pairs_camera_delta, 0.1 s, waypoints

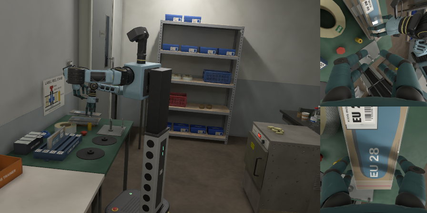R -554 51 2112, -13 98 15, -3 -16 99, 100, tips 19 -58 131, 19 58 132, -19 58 132, -19 -58 132. L -549 -84 1895, 21 69 70, 43 -70 56, 26, tips 19 21 131, 19 -21 131, -19 -21 131, -19 21 132. Base. Camera 1533, 8 -97 -25

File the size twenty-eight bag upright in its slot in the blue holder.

R: position x=+51 y=-31 z=-88 rotation rx=-24.4 ry=+10.2 rz=+9.7 grip=-15 thumb thumb_x=+0 thumb_y=+6 thumb_z=+1 index index_x=+0 index_y=-8 index_z=+2 middle middle_x=+0 middle_y=-8 middle_z=+2 ring ring_x=+0 ring_y=+7 ring_z=+1 | L: position x=+0 y=-1 z=+0 rotation rx=+0.0 ry=+0.1 rz=+0.3 grip=+1 thumb thumb_x=+0 thumb_y=+0 thumb_z=+0 index index_x=+0 index_y=+0 index_z=+0 middle middle_x=+0 middle_y=+0 middle_z=+0 ring ring_x=+0 ring_y=+0 ring_z=+0 | base forward=+0 left=+0 turn_left=+0.0
